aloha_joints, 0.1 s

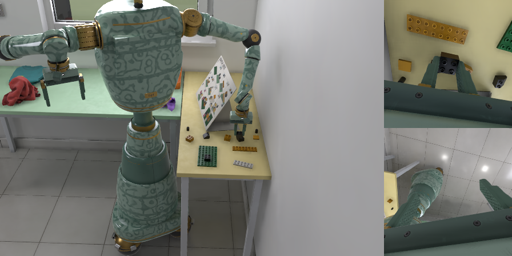R joints 112 77 -90 114 151 -133 87, 361 -391 527, 1 0 -100, 0 -100 0, 110. L joints 55 71 -115 97 69 -41 29, 247 438 77, -1 0 -100, -45 -89 0, 30. Torso joints 476. Base. Camera 1621 -495 1233, -74 36 -57, 42 91 2
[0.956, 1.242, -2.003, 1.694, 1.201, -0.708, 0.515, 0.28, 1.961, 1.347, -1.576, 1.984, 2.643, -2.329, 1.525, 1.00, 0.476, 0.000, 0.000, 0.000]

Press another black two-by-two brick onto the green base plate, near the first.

[0.961, 1.149, -1.986, 1.764, 1.121, -0.818, 0.732, 0.00, 1.961, 1.348, -1.576, 1.984, 2.644, -2.329, 1.525, 1.00, 0.477, 0.000, 0.000, 0.000]
